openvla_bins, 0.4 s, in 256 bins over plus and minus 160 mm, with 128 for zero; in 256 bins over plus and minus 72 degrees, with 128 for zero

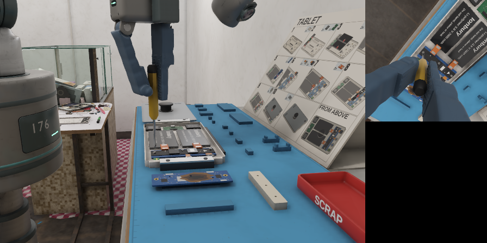R -40 -46 461, 1 97 26, 85 -14 50, 12. Base. Camera 203, 0 -97 -26

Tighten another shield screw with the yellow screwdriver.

124 127 130 127 40 104 9 128 128 128
